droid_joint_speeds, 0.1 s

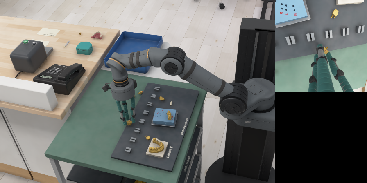R joints 36 51 49 59 -20 92 119, 249 -538 42, 12 9 -99, 81 57 14, 30. Torso joints 683. Base. Camera 1315 -8 1255, -69 -30 -66, -33 94 -9

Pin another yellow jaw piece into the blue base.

[0.14, -0.19, 0.00, -0.11, -0.12, 0.22, -0.02, 0.81, 0.000, 0.000, 0.000, 0.00]
